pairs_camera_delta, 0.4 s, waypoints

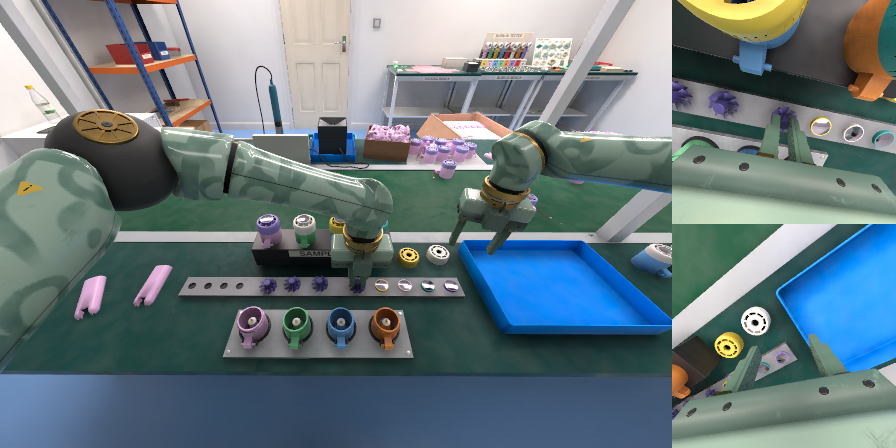R 298 43 492, 0 75 66, 94 23 -25, 66. L 47 123 491, 0 74 67, 100 0 -1, 12. Base. Head 0 42. Camera 455, 0 -74 -67

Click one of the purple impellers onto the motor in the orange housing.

R: position x=+0 y=+0 z=+0 | L: position x=+5 y=-15 z=-28 rotation rx=-0.1 ry=+0.1 rz=+0.0 grip=-12 | base forward=+0 left=+0 turn_left=+0.0 | head pan=+0.1 tilt=+0.0
